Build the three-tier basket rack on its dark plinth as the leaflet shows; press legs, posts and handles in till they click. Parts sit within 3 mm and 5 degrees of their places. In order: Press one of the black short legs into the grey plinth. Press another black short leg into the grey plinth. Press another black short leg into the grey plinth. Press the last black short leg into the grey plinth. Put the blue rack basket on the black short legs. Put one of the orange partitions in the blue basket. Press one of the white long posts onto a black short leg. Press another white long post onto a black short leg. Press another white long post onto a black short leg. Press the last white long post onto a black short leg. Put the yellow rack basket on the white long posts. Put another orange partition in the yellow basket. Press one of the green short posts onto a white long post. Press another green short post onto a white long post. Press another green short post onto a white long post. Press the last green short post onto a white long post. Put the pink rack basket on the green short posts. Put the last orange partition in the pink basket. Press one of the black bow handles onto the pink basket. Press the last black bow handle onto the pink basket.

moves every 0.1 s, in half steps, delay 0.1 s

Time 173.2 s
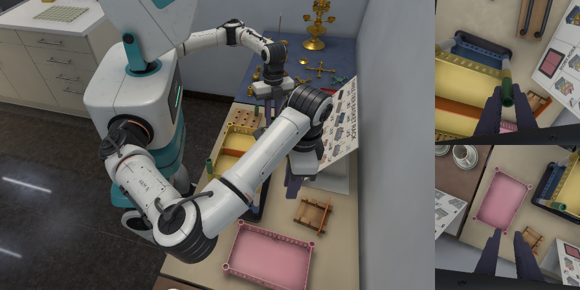C547 R536656351500600500503500600024e481614305 L540689440505598480598500521019e509638522

L498528502
hold
L498526502
hold
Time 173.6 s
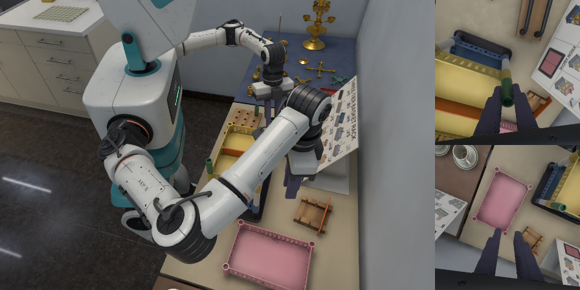C547 R535656351500600500503500600024e481614305 L540689440505598479598500521019e509638522

L498524502
L498514502
L500504500502500500510
L500502500
L500502500500500500500
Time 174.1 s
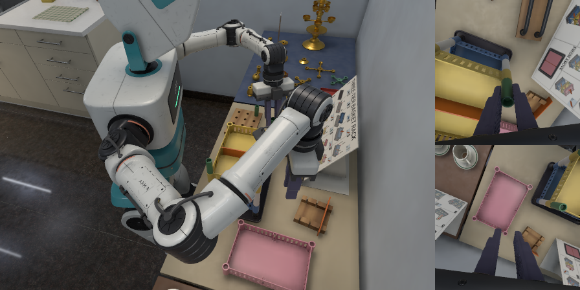C547 R536657351500600500503500600024e481614305 L540689440504598480598500521019e509638522

hold
hold
hold
L500496500
L500480500
